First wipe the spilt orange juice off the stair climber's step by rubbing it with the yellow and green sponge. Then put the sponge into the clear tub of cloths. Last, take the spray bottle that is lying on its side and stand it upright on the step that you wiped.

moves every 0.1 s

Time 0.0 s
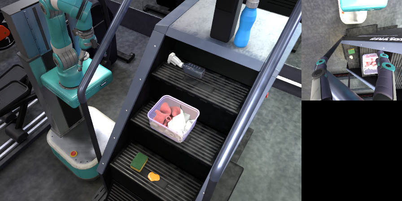C548 R435678469500600500565500576106t500437622i510562623m490562623e393642516

Rt500501500i500499500m500499500
R496504501501500498500t500503501i500498501m500498501
R490509502501501496500t500511504i500491503m500491503
R483517502502501494500t500504501i500497501m500497501
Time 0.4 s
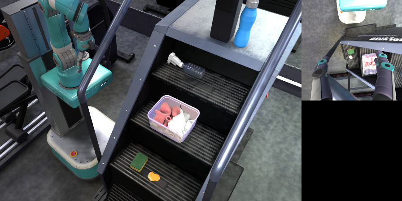C548 R432680470504600501566496575101t500442624i510558625m490558625e391642518

R479524503503501492500t500511503i500491502m500491502
R482526502504501492500t500518503i500486503m500486503
R489524501504501494500t500498499i500502499m500502499
R495517499503500497500t500502500i500499500m500499500
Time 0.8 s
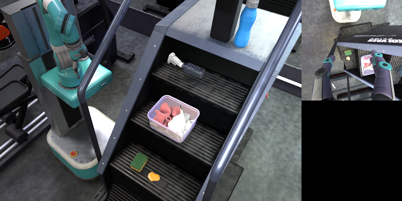C548 R426691471514599507566485574086t500451626i510551626m490551626e387642524

R498508499501500499500t500487495i500510496m500510496
hold
hold
Rt500496499
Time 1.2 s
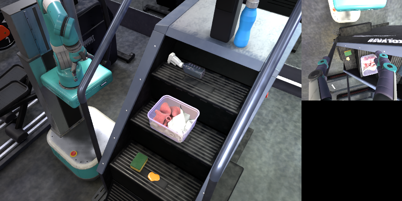C548 R426692471515599507566485574103t500441622i510559623m490559623e387642524

R500502500
R500509500e500509500
R500517500e500518500
R500524500e500523500
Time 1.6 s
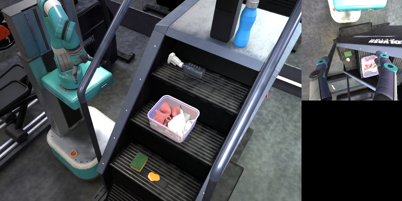C548 R426697471514599507566485574105t500440622i510559623m490559623e387645524

R500526500e500522501
R500525500e500521500
R500521500e500521500
R500517500e500521500
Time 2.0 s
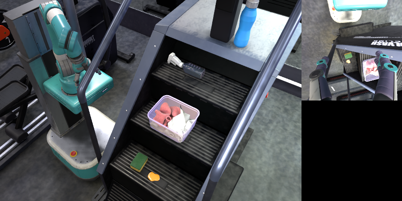C548 R426707471514599507565485574105t500440622i510559623m490559623e387654524

R500511500e500518500
hold
hold
hold
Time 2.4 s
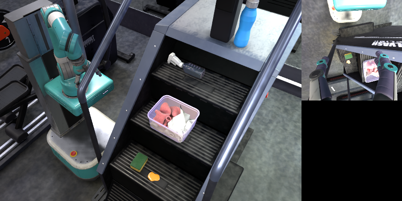C548 R426709471515599507566485574105t500440622i510559623m490559623e387659524

hold
hold
R504506497498500499500
R508512495496500498500
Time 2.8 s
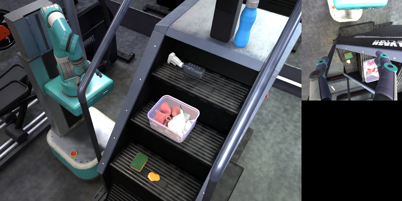C548 R427711470515599505565486574105t500440622i510559623m490559623e387659524

R513519493493500497500
R517524491491500496500
R521529489489501495500
R523533488488501495500
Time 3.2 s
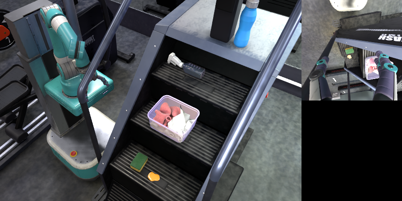C548 R435721465521598492565492575105t500440622i510559623m490559623e386659524

R524535485488500495500
R525535482488500495500
R527536479489501495500
R527537476490501496500
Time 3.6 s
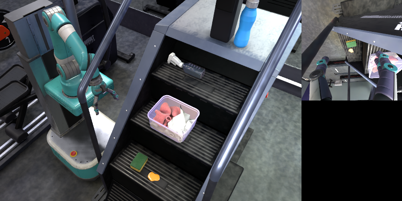C548 R446736457526594477565500576105t500440622i510559623m490559623e390659519

R527536473492500497500
R527536472493499499500
R526536472494499501500
R526537472496499502500
